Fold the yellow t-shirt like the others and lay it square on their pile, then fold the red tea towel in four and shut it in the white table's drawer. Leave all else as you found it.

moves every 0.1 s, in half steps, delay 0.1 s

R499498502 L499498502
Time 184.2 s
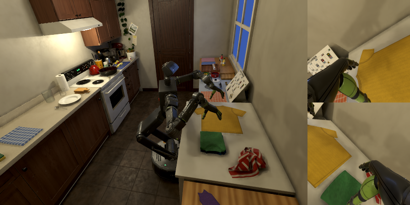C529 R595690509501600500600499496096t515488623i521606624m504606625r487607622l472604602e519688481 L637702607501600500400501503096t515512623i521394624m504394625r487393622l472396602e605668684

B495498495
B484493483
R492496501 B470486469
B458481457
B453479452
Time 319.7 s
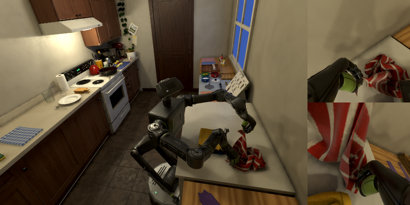C529 R615740452500600500572500431000t516544620i520558623m504560623r488559621l472561609e545682411 L641692469486599502402486515000t516458623i522445625m505447624r487450622l472448609e623663545

R501500496i500494499m500499500r500498500l500498500
hold
Rt501508497i500493498m500498500
Ri500493498r500499500l500499500
Rt501509497
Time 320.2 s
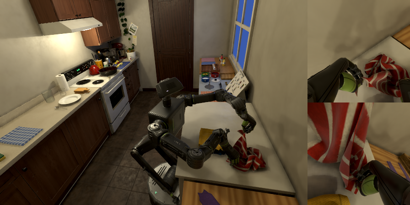C529 R616739451500600500572500431000t516544621i520558624m504558623r488557621l472559609e545682411 L641692469486599502402486515000t516458623i522445625m505447624r487450622l472448609e623663545

Rr500499500
Ri500492498m500498500l501499500
Rt501509497r500498500
R500492497t501510496l500499500 L499496502497504500500
R501480496501498498500i499491497m500498499l500498500e494484492 L500492503493512499500
R502468491503496497500t500511496m500497499r500499500 L503490505490516497500
R501460490504494495500 L502486504487516497500
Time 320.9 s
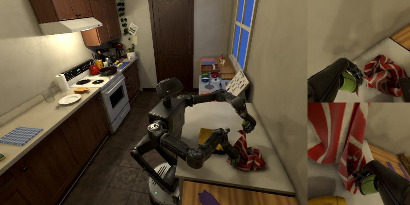C529 R616737450501600501573500432000t516544621i521558625m504556623r488555621l472557609e544681410 L642692469487599499403487521000t516458623i522445625m505447624r487450622l472448609e624664547

R502452486505492494500 L502484501488514498500
R503448479507490495500i500489497r500499500l500499500 L502486501490514497500
R503442471508486494500i500489496 L503482503490516497500
R503434466509482492500t501511495r500499500 L503480503490516497500
R501428462509480492500i499489496m500498500r500499500l500499500e455472470 L503480503490514497500
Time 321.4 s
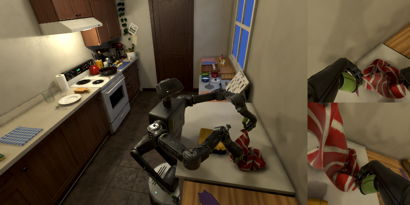C529 R617724445505600507580500439000t516545622i521558625m504555623r488554621l472555609e538676404 L643688469489599491407493536000t516458623i522445625m505447624r487450622l472448609e625666554

R500426460511480493500 L503478503491512495500
R501424462508482494500 L503478503493512496500
R501426464507486495500 L503476500493514496500e500494513
R502430467505488497500t501512495r500499500 L504476501492514494500
R502432473504490495500 L505474504492512494500
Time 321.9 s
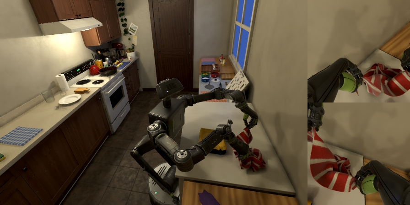C529 R618704434508599515588500453000t516545622i521558625m504554624r488553621l472554609e527669398 L645682469491598485412500548000t516458623i522445625m505447624r487450622l472448609e625666559

R501432474500494494500i499488496m500498499 L503470503492512494500
R499432473497494492500 L506466502492514494500
R498432475498494490500e484476497 L506464502492514491500
R498432475498494487500l500499500e484476497 L504462501492512491500
R497432476496494486500 L504458501491512492500t502485494
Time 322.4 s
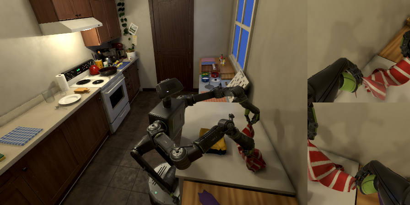C529 R619686427514598515591494459000t516545622i521558626m504554624r488552621l472554609e523664397 L647674469497598479419510558000t515458623i522446625m505446625r487450622l472448609e625665562

R498432477496496486500 L506456502491512492500
R498434480496496486500 L506456502491510492500
R499434483495496485500 L504454501491508489500
R496436486495498485500 L504454501491506489500r500501500
R498436487495500485500 L503454503492504491500
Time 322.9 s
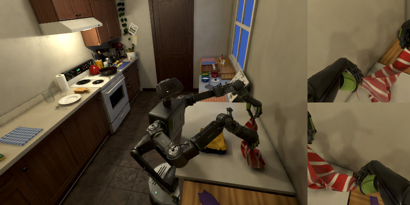C529 R620668421526596512591480464000t516545622i521558626m504554624r488552621l472553609e519659396 L649662469502596471426521564000t515458623i522446625m505446625r487450622l472448609e624663564

R498438490495500488500e492478503 L502454501491502492500
R498440493495500488500 L501456498491500489500
R498456496497500492500 L502468501494500492500
R498480499498500496500
R499496502
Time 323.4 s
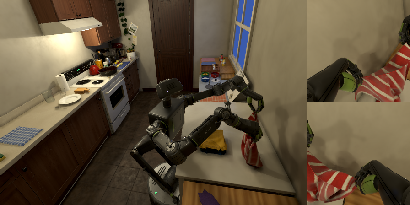C529 R620655418535593508588470465000t516545622i521558626m504554624r488552621l472553609e518654397 L650652469509593465429531563000t515458623i522446625m505446625r487451622l472448609e624660564

hold
hold
hold
hold
R496498502 L496496499
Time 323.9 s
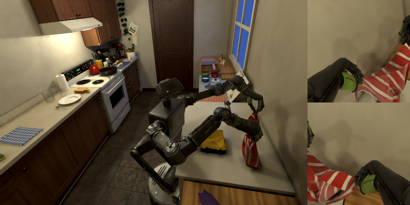C529 R620655419536593508588469465000t516545622i521558626m504554624r488552621l472553609e517654397 L650653469509593465429531563000t515458623i522446625m505446625r487451622l472448609e624660564

hold
L497498500
hold
hold
hold
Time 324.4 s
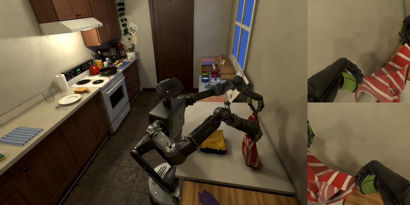C529 R620655419536593508588469465000t516545622i521558626m504554624r488552621l472553609e517654396 L650652469509593465429531563000t515458623i522446625m505446625r487451622l472448609e624660564

hold
hold
hold
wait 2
R497476500498500496500 L499478502495500496500e497488503
R497456497496500489500 L499458502492500491500
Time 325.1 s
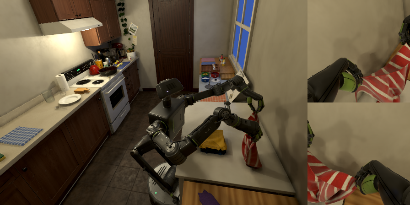C529 R620654419536593508588469465000t516545622i521558626m504554624r488552621l472553609e517654397 L650652469509593464429531563000t515458623i522446625m505446625r487451622l472448609e624660564

R494448498495500488500 L500448503491500489500
R494450495495500488500 L502450501492500491500
R495448496495500488500 L502450501492500491500
R497448495495500488500 L500452500491500489500
R497448495495500488500 L502452501491500489500
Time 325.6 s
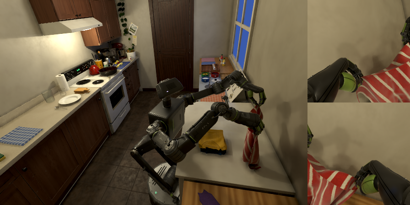C529 R620641417546589504584458466000t516545622i521558626m504554624r488552621l472553609e516651397 L651639469517589457432542560000t515458623i522446625m505446625r487451622l472448609e623655564

R495448496495500488500 L502452501491500489500
R495450496495500488500 L500452503491500489500
R495450496495500488500e495484506 L500452503491500492500
R495450496495500488500 L502452501491500492500
R495450496496500489500 L500452500491500489500
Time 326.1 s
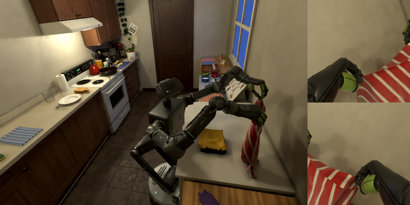C529 R620627415556583500579447469000t516545622i521558626m504554624r488552621l472553609e516647399 L652626468524583450436553556000t515458623i522446625m505446625r487451622l472448609e622652563

R495448496498500487500 L500452500491500489500e494482498
R495450496496500486500 L502452501491500489500
R495450496495500488500 L502452501491500489500
R497452497495500488500 L500454503492500491500
R497470497 L500472503
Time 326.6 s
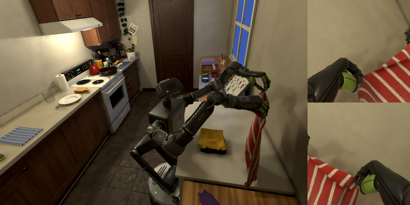C529 R620614414564576497573438471000t516545622i521558626m504554624r488552621l472553609e516644400 L653613468532576443442563552000t515458623i522446625m505446625r487451622l472448609e620648561

R497490500 L499490502497500497500
hold
R499498502 L499498502
hold
hold
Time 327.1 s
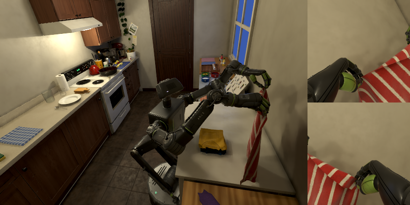C529 R620611414566575496571436472000t516545622i521558626m504554624r488552621l472553609e516643401 L653611468533575442443565551000t515458623i522446625m505446625r487451622l472448609e620647561

hold
hold
hold
hold
hold
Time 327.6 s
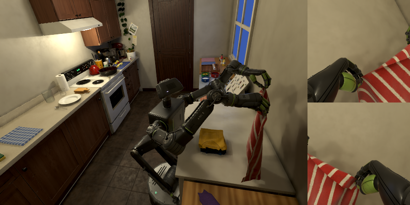C529 R620611414566575496571436472000t516545622i521558626m504554624r488552621l472553609e516643401 L653611468533574442443565551000t515458623i522446625m505446625r487451622l472448609e620647561

hold
hold
hold
hold
hold
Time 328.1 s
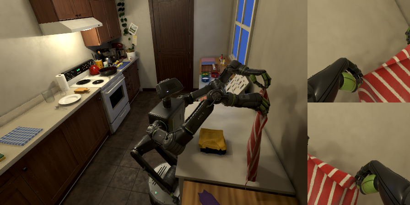C529 R620612414566575496571436472000t516545622i521558626m504554624r488552621l472553609e516643401 L653611468533574442443565551000t515458623i522446625m505446625r487451622l472448609e620647561

hold
hold
hold
hold
hold
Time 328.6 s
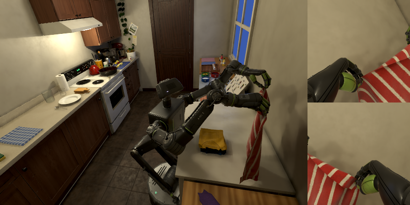C529 R620612414566575496571436472000t516545622i521558626m504554624r488552621l472553609e516643401 L653611468533574442443565551000t515458623i522446625m505446625r487451622l472448609e620647561

hold
hold
hold
hold
hold
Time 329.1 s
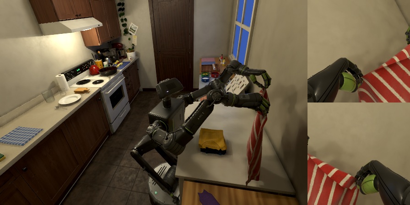C529 R620611414566575496571436472000t516545622i521558626m504554624r488552621l472553609e516643401 L653611468533574442443565551000t515458623i522446625m505446625r487451622l472448609e620647561

hold
hold
hold
hold
hold
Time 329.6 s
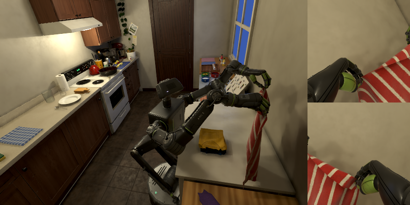C529 R620611414566575496571436472000t516545622i521558626m504554624r488552621l472553609e516643401 L653611468533574442443565551000t515458623i522446625m505446625r487451622l472448609e620647561

hold
hold
hold
hold
hold
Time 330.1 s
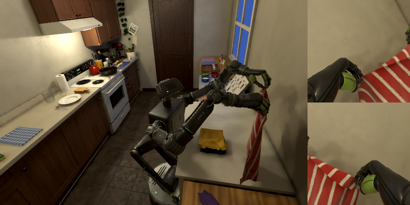C529 R620612414566575496571436472000t516545622i521558626m504554624r488552621l472553609e516643401 L653611468533574442443565551000t515458623i522446625m505446625r487451622l472448609e620647561

hold
hold
hold
hold
hold
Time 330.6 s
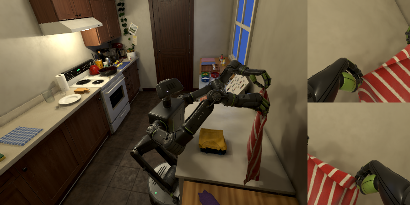C529 R620611414566575496571436472000t516545622i521558626m504554624r488552621l472553609e516643401 L653611468533574442443565551000t515458623i522446625m505446625r487451622l472448609e620647561

hold
hold
hold
R497492500 L497494503
R496482502e499482502 L497482503e498482499
R497466503e499466502 L497466500e498466499
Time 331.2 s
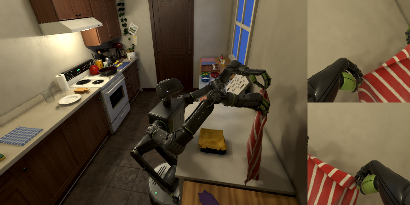C529 R620611413566575496571436472000t516545622i521558626m504554624r488552621l472553609e516643401 L653611468533575442443565551000t515458623i522446625m505446625r487451622l472448609e620647561

R497450503e503456503 L496450502500500500500e498454496
R497446503e505454504 L497446503e498452493
R499454502e502456501 L499454502e498456496
R497458500e502460501 L497460500e500460497
R497462500e501464498 L499462502e501464498
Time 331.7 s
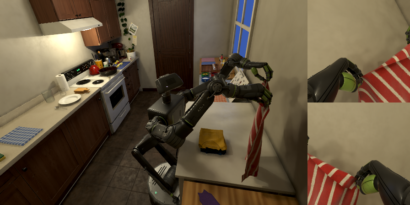C529 R620600414566575496571436472000t516545622i521558626m504554624r488552621l472553609e516632402 L653599468533575442443564551000t515458623i522446625m505446625r487451622l472448609e619636560

R497460503e503462500 L497458503e501462498
R497458503e503460500 L497458503e501460498
R497464503e500464497 L497464503e503464503
R496480502e497476495 L497480503e505476504
R497494500
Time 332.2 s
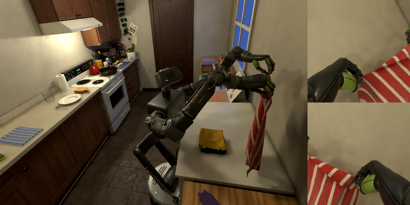C529 R620589414566575496571436472000t516545622i521558626m504554624r488552621l472553609e516621401 L653589468533575442443564551000t515458623i522446625m505446625r487451622l472448609e619625561

hold
hold
L496494502
hold
hold
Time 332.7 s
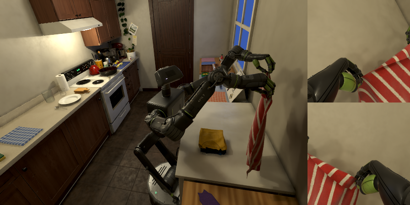C529 R620589413566575496571436472000t516545622i521558626m504554624r488552621l472553609e516620401 L653589468533575442443564551000t515458623i522446625m505446625r487451622l472448609e619624561

B498504502
B495512506
B491521511
B487530516
B483539520
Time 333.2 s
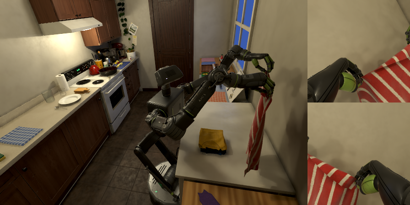C529 R622589418566575498572436472000t516545622i521558626m504554624r488552621l472553609e518620406 L654589474534575443442564550000t515458623i522446625m505446625r487451622l472448609e619624568

B480546523
B477551526
B474555529
B473559531
B472561532
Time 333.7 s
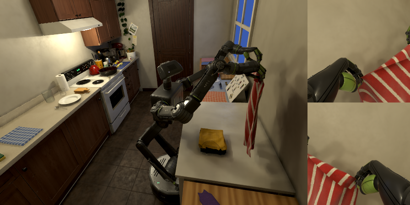C529 R634589459566575504574436480000t516545622i521558626m504554624r488552621l472553609e532620435 L661589517539575446438564544000t515458623i522446625m505446625r487451622l472448609e617624606

B472561532
B472561532
B473559531
B475555528
B478550526
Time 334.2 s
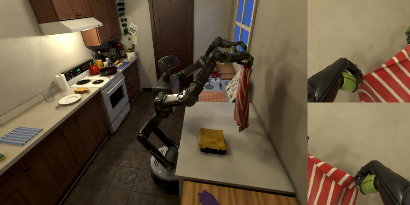C529 R644589511565575511576436489000t516545622i521558626m504554624r488552621l472553609e545620475 L664589572545575451433565536000t515458623i522446625m505446625r487451622l472448609e610624654

B480544523
B483537519
B487529515
B491520511
B495511506
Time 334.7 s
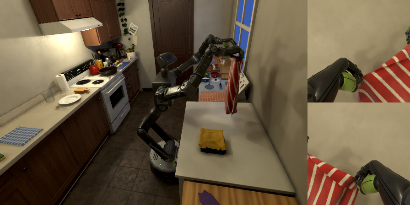C529 R646589547564575516576436495000t516545622i521558626m504554624r488552621l472553609e551620502 L662589609549575455430565531000t515458623i522446625m505446625r487451622l472448609e601624686

hold
hold
hold
hold
hold
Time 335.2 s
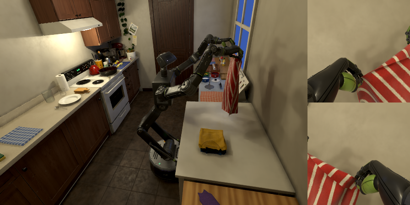C529 R647589549564575518577436495000t516545622i521558626m504554624r488552621l472553609e552620505 L661589612549575456430564530000t515458623i522446625m505446625r487451622l472448609e600624690

hold
hold
hold
hold
hold
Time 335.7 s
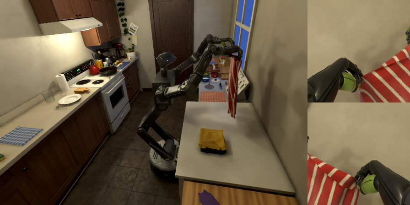C529 R647589551564575517577436496000t516545622i521558626m504554624r488552621l472553609e552620506 L661588613550575456430565530000t515458623i522446625m505446625r487451622l472448609e600624690

hold
hold
hold
hold
hold
